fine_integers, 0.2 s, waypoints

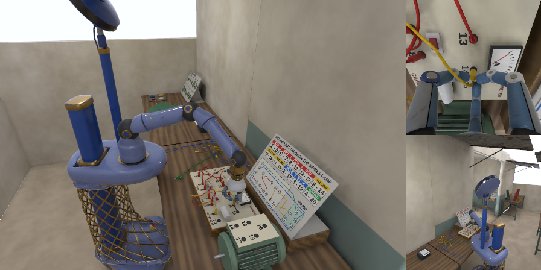R 605 -193 81, 0 0 -100, 98 -20 0, 12, tips 0 -16 133, 11 8 131, -6 10 130. Base. Camera 472 -1036 909, -3 88 -48, 100 3 1
60479,-19335,8091,-24329,-19869,-15,1179,0,-1631,13301,1089,796,13148,-612,1019,13039,0,0,0

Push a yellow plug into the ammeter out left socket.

60464,-19205,8398,-24318,-19857,-5,1896,0,-1859,13327,1493,901,13199,-1368,1068,13189,3,0,0
